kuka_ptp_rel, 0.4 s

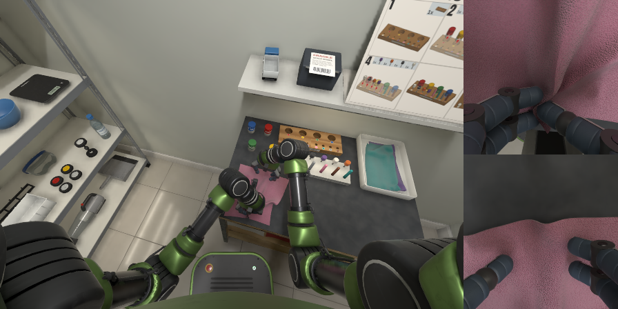R joints -2 1 110 35 -92 123, 486 -145 30, -1 -1 -100, -39 -92 2, 48, tips 0 -33 145, 12 32 147, -12 32 146. L joints -41 -3 116 34 -95 122, 324 -64 31, 2 5 -100, -30 -95 -5, 0, tips 0 5 141, 12 -7 144, -12 -7 144. Torso joints 595. Base. Head 0 57. Camera 102 -1 787, 54 0 -84, 0 -100 0

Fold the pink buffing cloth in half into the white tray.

R: PTP_REL {A1 -0.64, A2 -0.01, A3 -1.57, A4 -0.24, A5 1.64, A6 -0.41}
R: GRIP(48.0)
